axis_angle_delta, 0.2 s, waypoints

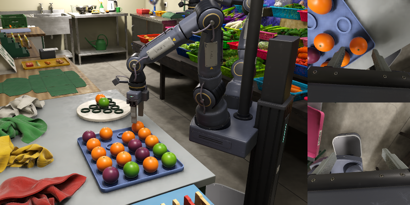R 385 -225 330, 0 0 -100, 0 -100 0, 110. L 262 436 79, 0 0 -100, 30 -96 0, 64. Base. Camera -442 1309 586, 54 -76 -37, -81 -58 0

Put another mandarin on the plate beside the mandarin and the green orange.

right position: 0.0 0.0 0.0
left position: 0.0 0.0 -0.4
base: 0.0 0.0 0.0
